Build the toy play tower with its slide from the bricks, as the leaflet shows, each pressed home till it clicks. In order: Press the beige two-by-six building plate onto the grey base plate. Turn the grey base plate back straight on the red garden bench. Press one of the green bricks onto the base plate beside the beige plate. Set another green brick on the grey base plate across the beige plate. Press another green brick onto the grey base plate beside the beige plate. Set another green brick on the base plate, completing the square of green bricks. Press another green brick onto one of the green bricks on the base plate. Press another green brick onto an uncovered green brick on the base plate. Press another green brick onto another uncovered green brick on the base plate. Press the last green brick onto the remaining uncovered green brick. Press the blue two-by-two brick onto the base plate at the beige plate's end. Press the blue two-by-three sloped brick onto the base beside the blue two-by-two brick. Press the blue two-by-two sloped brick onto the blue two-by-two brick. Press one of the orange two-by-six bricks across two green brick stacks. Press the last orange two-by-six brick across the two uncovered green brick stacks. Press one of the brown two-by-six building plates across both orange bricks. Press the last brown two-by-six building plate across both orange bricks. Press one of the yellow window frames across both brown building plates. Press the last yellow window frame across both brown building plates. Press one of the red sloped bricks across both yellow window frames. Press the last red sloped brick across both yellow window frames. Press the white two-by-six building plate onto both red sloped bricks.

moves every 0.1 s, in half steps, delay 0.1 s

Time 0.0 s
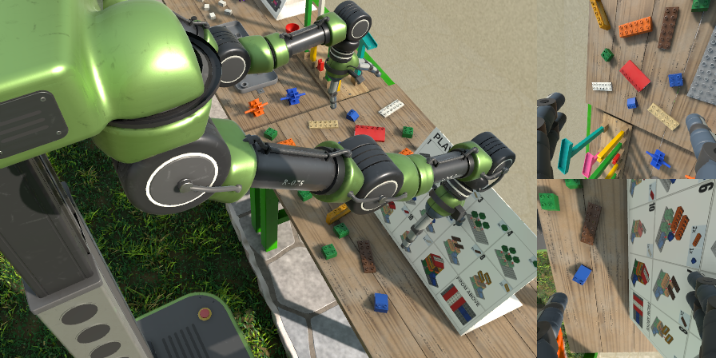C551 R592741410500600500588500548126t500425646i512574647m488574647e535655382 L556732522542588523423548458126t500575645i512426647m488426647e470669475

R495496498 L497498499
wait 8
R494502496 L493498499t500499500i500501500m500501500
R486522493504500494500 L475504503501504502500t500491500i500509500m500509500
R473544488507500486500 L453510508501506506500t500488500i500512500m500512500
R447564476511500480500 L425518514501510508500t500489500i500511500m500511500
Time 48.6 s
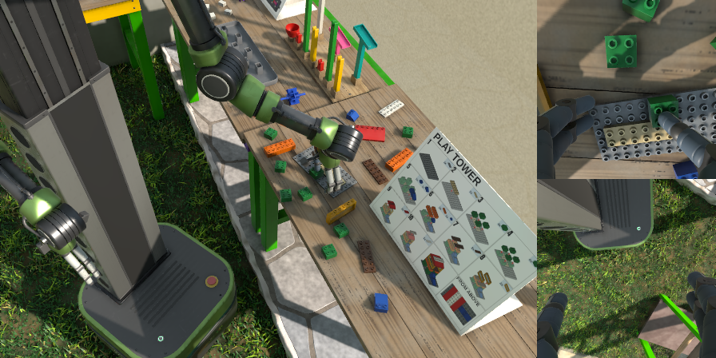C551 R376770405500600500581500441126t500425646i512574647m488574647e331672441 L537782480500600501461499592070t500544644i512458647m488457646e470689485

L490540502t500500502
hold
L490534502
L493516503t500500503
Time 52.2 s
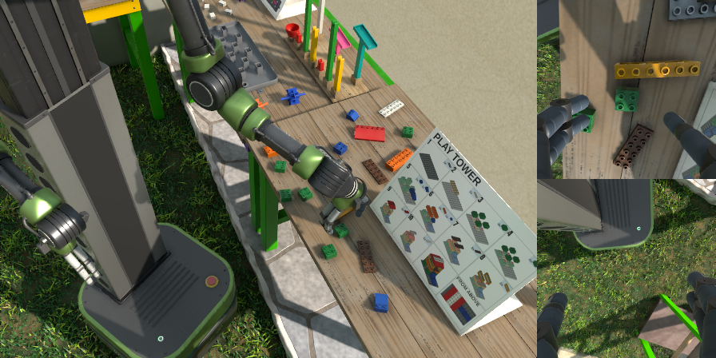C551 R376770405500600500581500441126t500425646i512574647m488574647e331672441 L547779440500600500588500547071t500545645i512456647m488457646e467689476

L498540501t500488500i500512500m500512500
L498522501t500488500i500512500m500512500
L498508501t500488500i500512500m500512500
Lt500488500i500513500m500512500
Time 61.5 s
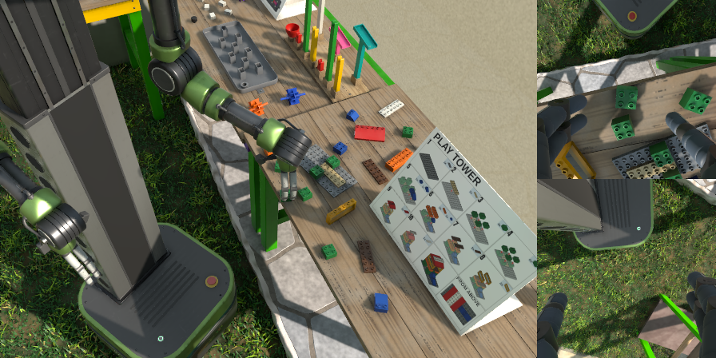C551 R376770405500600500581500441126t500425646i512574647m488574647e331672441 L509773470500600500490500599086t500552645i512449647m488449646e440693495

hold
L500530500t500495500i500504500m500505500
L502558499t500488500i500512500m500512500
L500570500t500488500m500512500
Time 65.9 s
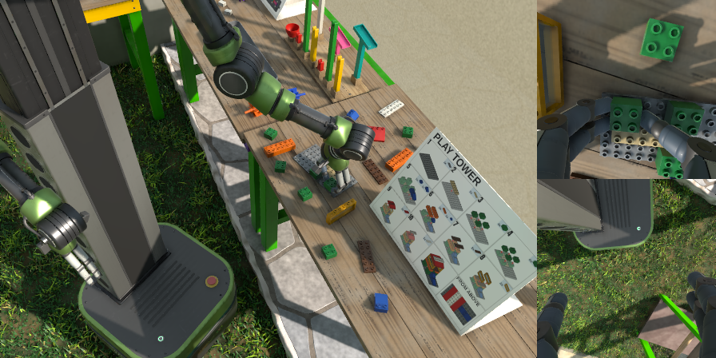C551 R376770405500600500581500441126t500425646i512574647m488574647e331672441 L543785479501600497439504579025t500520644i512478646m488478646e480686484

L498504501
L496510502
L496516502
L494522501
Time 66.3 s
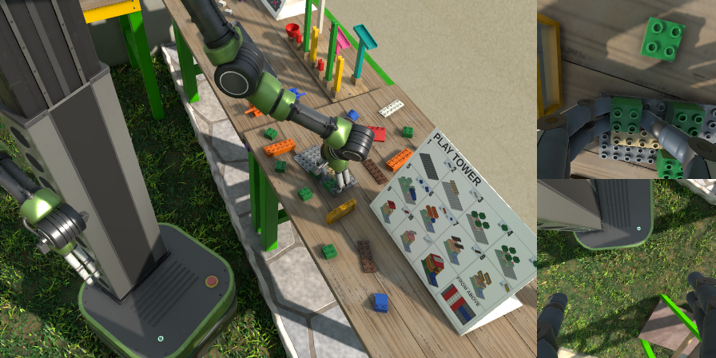C551 R376770405500600500581500441126t500425646i512574647m488574647e331672441 L543785479502600497439504579025t500520644i512478646m488478646e480685484

L494524501
L492530501t500473487i500524491m500524491
L492534501
L492534501
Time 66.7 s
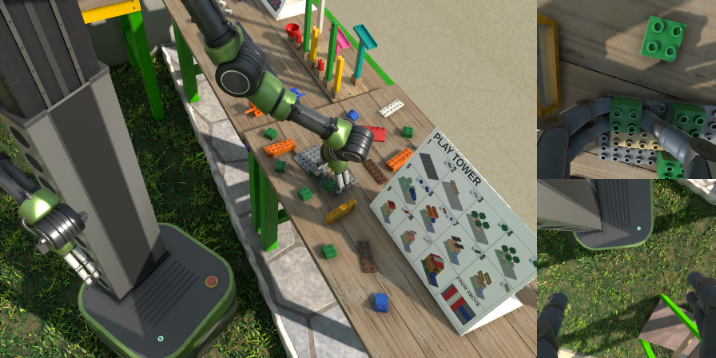C551 R375771405500600500581500441126t500425646i512574647m488574647e331672441 L543786479502600497439504579025t500520643i512478646m488478646e482684484

L492532501
L494522501
L496510502
L496508502
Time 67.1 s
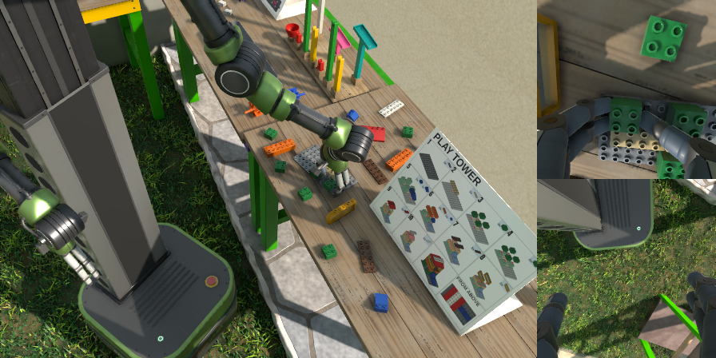C551 R375771405500600500581500441126t500425646i512574647m488574647e331673441 L543786479502600497439504579025t500520642i512478646m488478646e481685484

hold
hold
hold
L496512500499500498500
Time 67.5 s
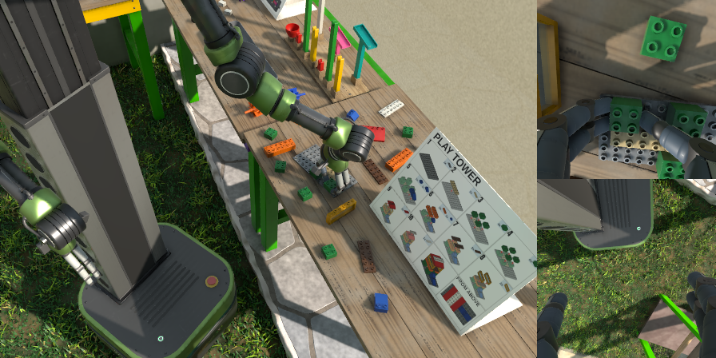C551 R376770405500600500581500441126t500425646i512574647m488574647e331672441 L543786479502600497439504579025t500520643i512478646m488478646e481685484

L496518500498500496500
L494526501
L492534501
L492542501497500499500
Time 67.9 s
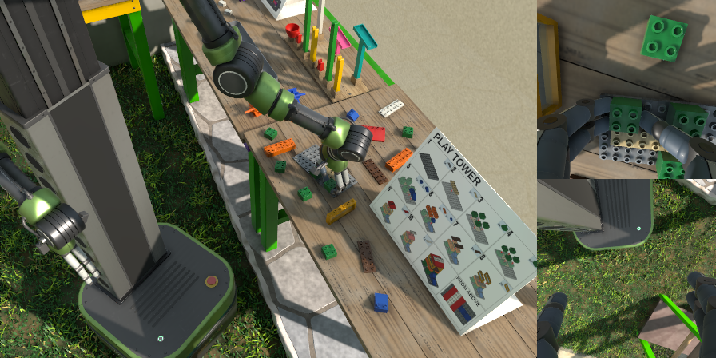C551 R375770405500600500581500441126t500425646i512574647m488574647e331672441 L543786479504600496439505579025t500520642i512478646m488478646e480685484

L490548502
L490550502
L490546502
L494538501
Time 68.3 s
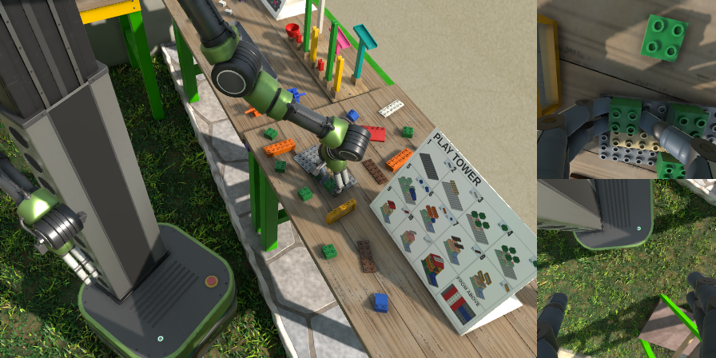C551 R375771405501600500581500441126t500425646i512574647m488574647e331672440 L542786479506600496440507579025t500519641i512477645m488477645e480685484

L496528500
L496520500
L497514499
hold
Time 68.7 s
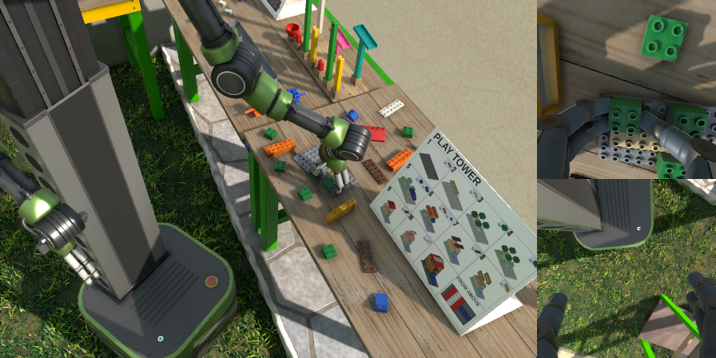C551 R376771405500600500581500441126t500425646i512574647m488574647e331673441 L543786479505600496439506579025t500519642i512477645m488478646e479686485

L497512499
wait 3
L497510499t500486496i500513497m500512497
L497506499t500499500i500501500m500501500
L498500501t500501500i500499500m500499500
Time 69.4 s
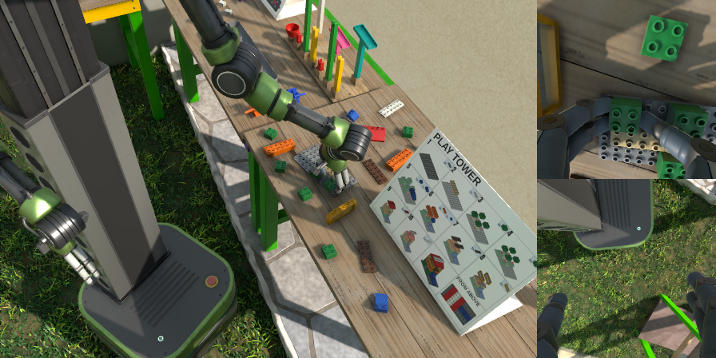C551 R376770405500600500581500441126t500425646i512574647m488574647e331672441 L543786479504600496439506579026t500520642i512477646m488477646e478686485

L498490501500500500500t500503500i500498500m500498500
L500476500i500498500m500498500
L500464500
L498458501
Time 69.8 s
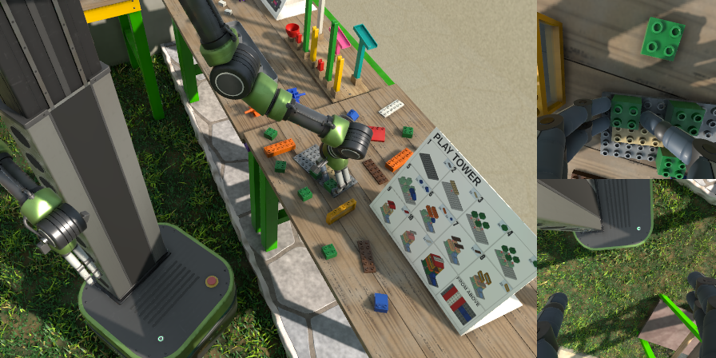C551 R376770405500600500581500441126t500425646i512574647m488574647e331672441 L543782479504600496439506579032t500523642i512474646m488474646e476687485

L498458501t500502501i500498500m500498500
L496470500t500504502i500498500m500497500
Lt500505502i500498500
Lt500505502i500498500
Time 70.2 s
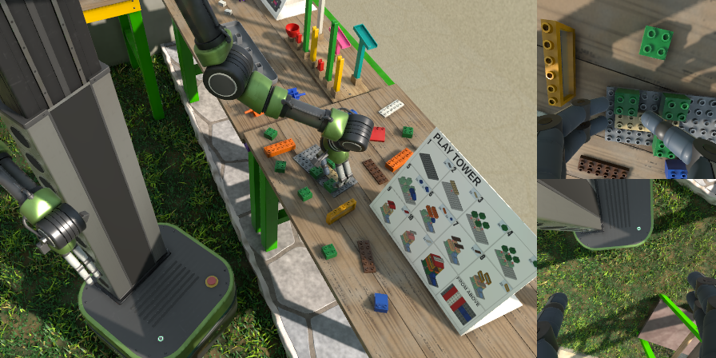C551 R376770405500600500581500441126t500425646i512574647m488574647e331672441 L542777479504600496439506579037t500526644i512473646m488472646e473688486

L500500500
Lt500502501
L500498500500502500500t500505500i500495500m500495500
L499492498502514499500t500513500i500487500m500487500
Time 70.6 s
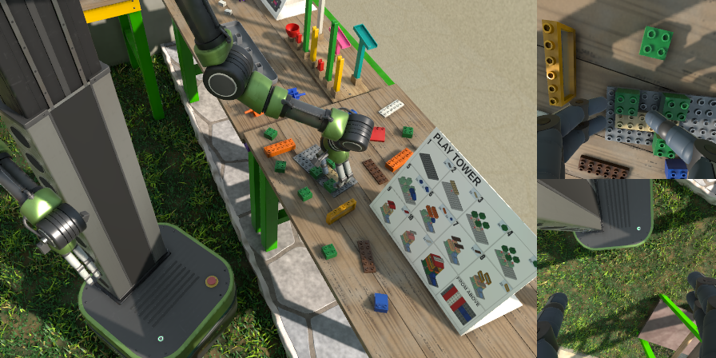C551 R376770405500600500581500441126t500425646i512574647m488574647e331672441 L543777479504600496440506580043t500530645i512470646m488471646e473688486

L498484496502528499500t500514500i500487500m500486500
L493480490504546500500m500490500
L490478483504560500500
L489484472504574500500
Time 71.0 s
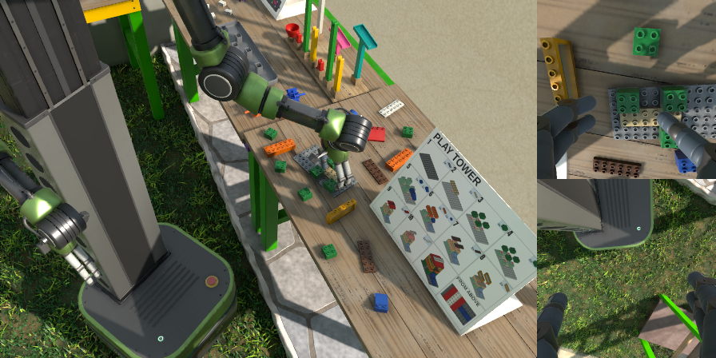C551 R376770405500600500581500441126t500425646i512574647m488574647e331672441 L542774477503600497461504592069t500544645i512458646m488458646e469690486

L486490465505582502500
L485498463507584501500
L486506465505582502500
L488514473503572501500
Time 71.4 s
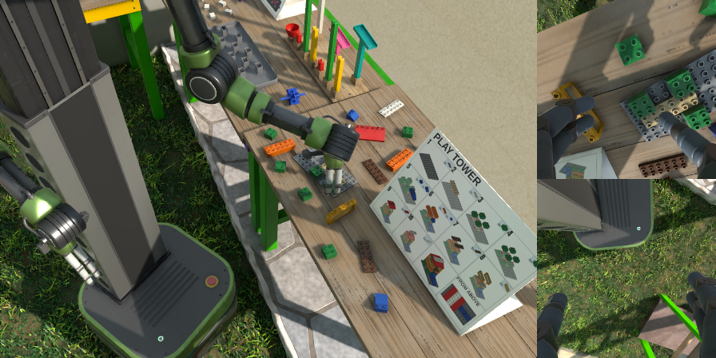C551 R376770405500600500581500441126t500425646i512574647m488574647e331672441 L540773471501600499512501599069t500544645i512458646m488457646e461691485

L492520482503558501500
L494532492502536499500
L498542496
L498544501
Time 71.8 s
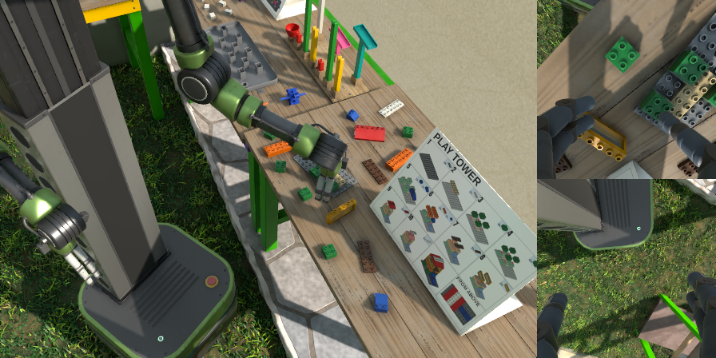C551 R376770405500600500581500441126t500425646i512574647m488574647e331672441 L539778468500600500538500592069t500544645i512458646m488457646e459692486

L498540501
L496532502
L494526501
L492532501t500500501
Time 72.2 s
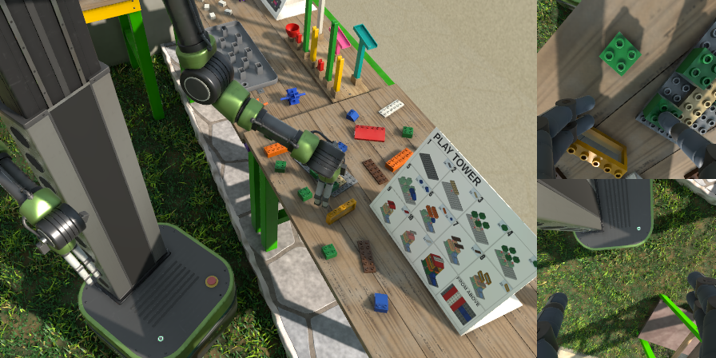C551 R375770405500600500581500441126t500425646i512574647m488574647e331672441 L539782468502600502538498592070t500544644i512458646m488457646e461691485

L493538503t500500502
L493538503494500505500
L493534503
L497514503t500499503
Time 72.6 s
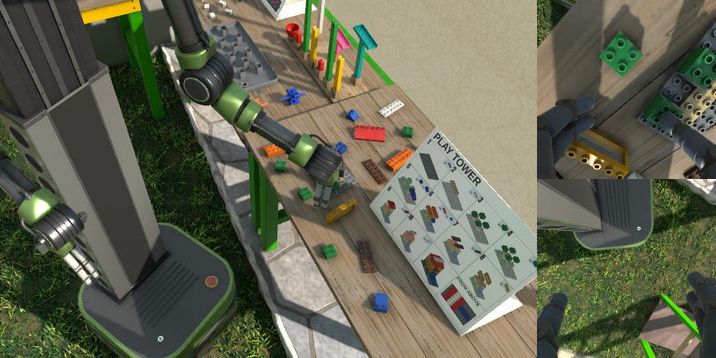C551 R375771405500600500581500441126t500425646i512574647m488574647e331672441 L539783468503600505538494592071t500545644i512458646m488457646e461691484

L502492504
L502468504
L502452504t500498501
L499456503t500499500
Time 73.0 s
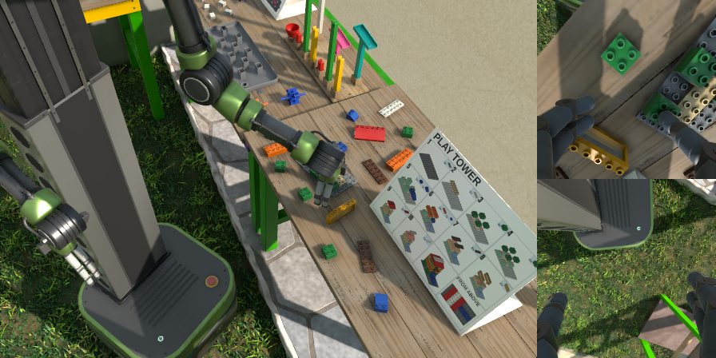C551 R376770405500600500581500441126t500425646i512574647m488574647e331673441 L539778468501600501539499592069t500544647i512458646m488457646e459692486

Lt500500499
hold
hold
hold
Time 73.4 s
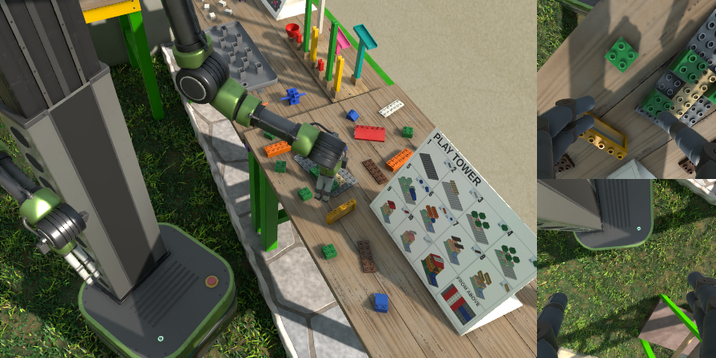C551 R376770405500600500581500441126t500425646i512574647m488574647e331672441 L539775468500600500538500592069t500544646i512458646m488457646e458692486

L500500500
hold
L498496501500492500500t500492499i500509500m500509500
L495490504500478500500t500488499i500511500m500512500
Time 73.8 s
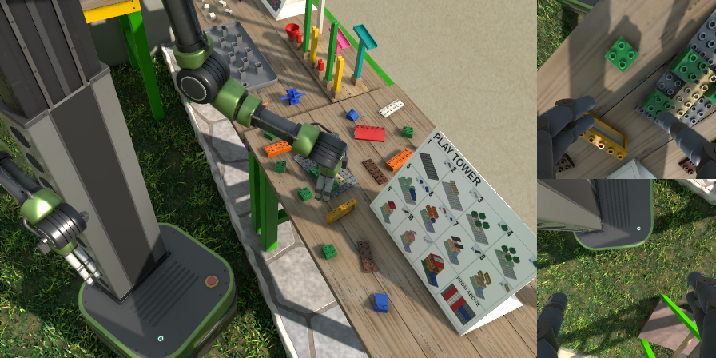C551 R376770405500600500581500441126t500425646i512574647m488574647e331672441 L539775468500600500537500593067t500542646i512459646m488459646e458692486

L491486509500458500500t500497500i500503500m500503500
L482486515500440500500t500487498i500511499m500510499
L476488520499426498500t500498500i500502500m500502500
L470492527498414495500t500486497i500511498m500511498
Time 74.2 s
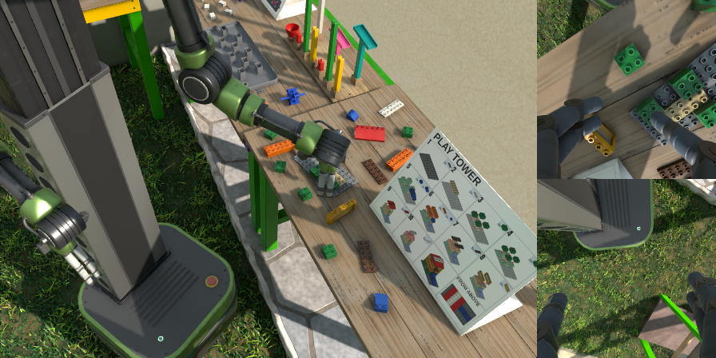C551 R376770405500600500581500441126t500425646i512574647m488574647e331672441 L536773471501600500505500600044t500531645i512470646m488469646e459692486

L467494528495408489500t500502501i500499501m500500501
L463496530492406486500m500499501
L463496530490406483500
L463498530487406482500
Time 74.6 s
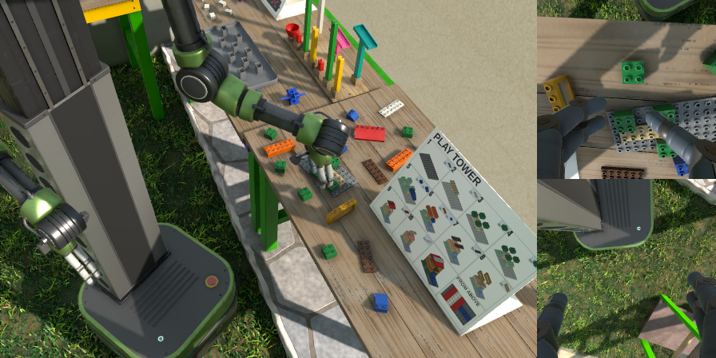C551 R376770405500600500581500441126t500425646i512574647m488574647e331672441 L530772476510599498449507586045t500532645i512469647m488470647e455693489

L465500529484406485500
L465500529483406488500
L466500531483406492500
L466500531483406497500
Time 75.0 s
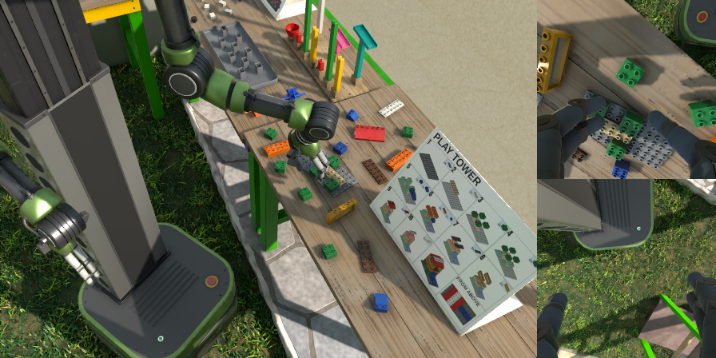C551 R376770405500600500581500441126t500425646i512574647m488574647e331672441 L524772481520598497411519541046t500532645i512469647m488469647e447693492

L466500531481406502500
L465500529482406504500
L465500529483406506500
L467498528484404507500
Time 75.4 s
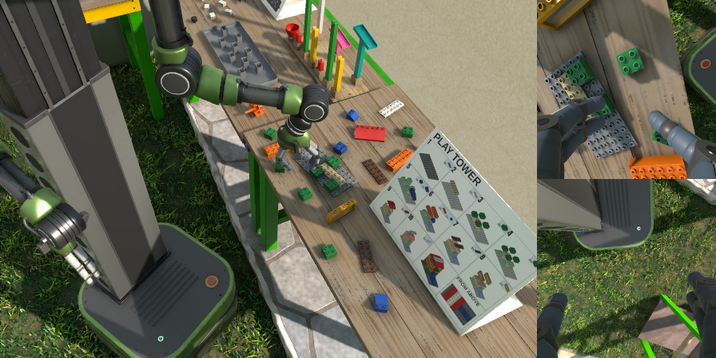C551 R376770405500600500581500441126t500425646i512574647m488574647e331672441 L518772487520598498404519482046t500532645i512469647m488469647e441693493

L467500530485404511500
L469500529487406515500
L467500528489408520500
L468500527493408523500
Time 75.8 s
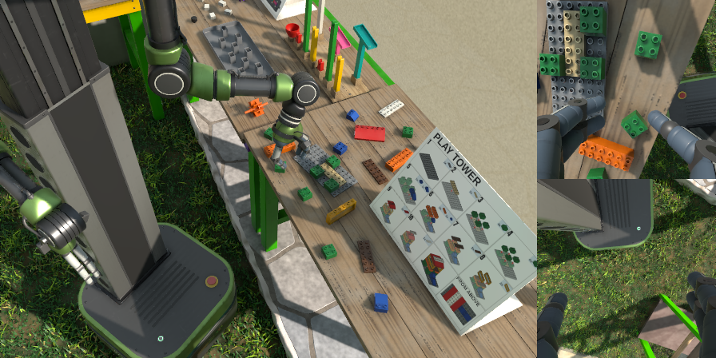C551 R376770405500600500581500441126t500425646i512574647m488574647e331672441 L512772492512599500430508429046t500532645i512469647m488469647e436693492

L470500527495414522500
L473502523496424515500
L478502519498438510500
L484502514500454504500
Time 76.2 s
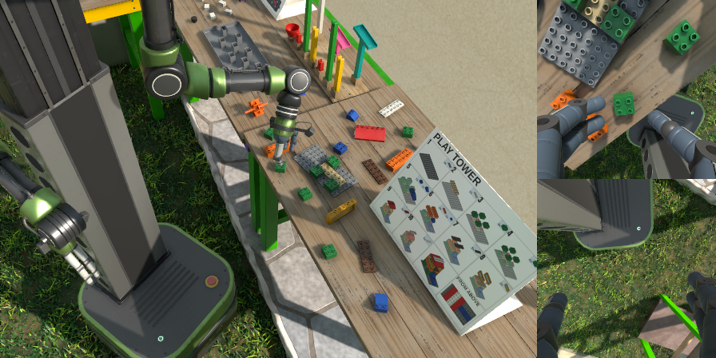C551 R376770405500600500581500441126t500425646i512574647m488574647e331672441 L507773496501600500471500404046t500532645i512469647m488469647e433693490

L491500509501470502500
hold
hold
hold
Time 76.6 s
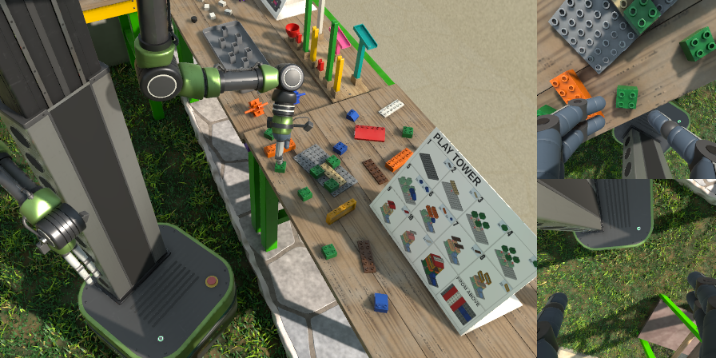C551 R376770405500600500581500441126t500425646i512574647m488574647e331672441 L506773498500600500484500401046t500532645i512469647m488469647e431693489

hold
hold
L497530499
L496560500
L496572500
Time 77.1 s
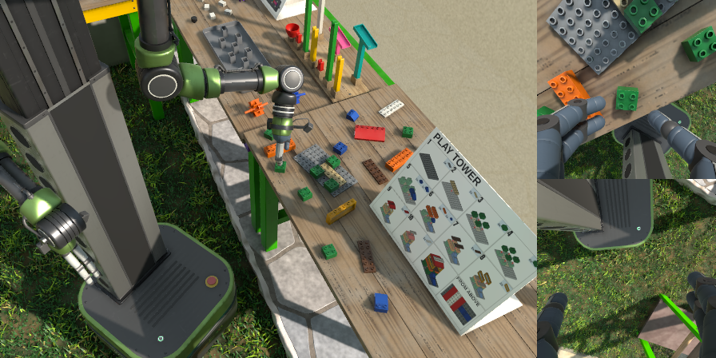C551 R376770405500600500581500441126t500425646i512574647m488574647e331672441 L506777497500600500484500401046t500532645i512469647m488469647e432693490

L500560500
L499540498
L500524500
hold
